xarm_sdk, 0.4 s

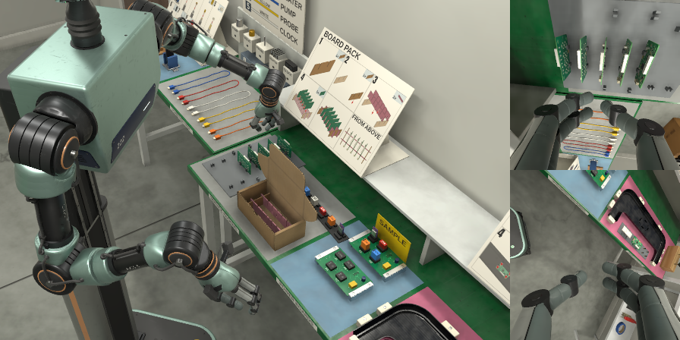R 439 -215 292, 47 15 -87, 88 -8 46, 20, tips 0 -19 145, 12 18 146, -12 18 146. L 265 606 137, -19 28 -94, -68 -73 -8, 9, tips 0 16 146, 12 -10 147, -12 -10 147. Base. Camera 656 -916 1341, -20 72 -67, 96 26 0
right.set_servo_cartesian([438.8, -214.9, 291.7, 152.2, -9.6, 90.0])
right.set_gripper_position(133)
right.move_thumb(0.0, -19.2, 145.2)
right.move_index(11.5, 17.6, 146.4)
right.move_middle(-11.5, 17.6, 146.4)
left.set_servo_cartesian([265.3, 606.5, 136.6, -175.3, 19.3, -41.2])
left.set_gripper_position(59)
left.move_thumb(0.0, 15.9, 145.5)
left.move_index(11.5, -10.0, 146.9)
left.move_middle(-11.5, -9.8, 146.6)
base.move(0.0, 0.0, 0.0)

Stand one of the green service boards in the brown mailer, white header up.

right.set_servo_cartesian([440.6, -215.1, 291.0, 152.2, -9.7, 90.0])
right.set_gripper_position(137)
right.move_thumb(0.0, -19.5, 145.1)
right.move_index(11.5, 18.1, 146.4)
right.move_middle(-11.5, 18.1, 146.4)
left.set_servo_cartesian([285.0, 634.2, 82.9, -174.8, 21.6, -40.9])
left.move_thumb(0.0, 16.3, 145.3)
left.move_index(11.5, -10.4, 147.0)
left.move_middle(-11.5, -10.0, 146.9)
base.move(0.1, -0.1, 0.0)
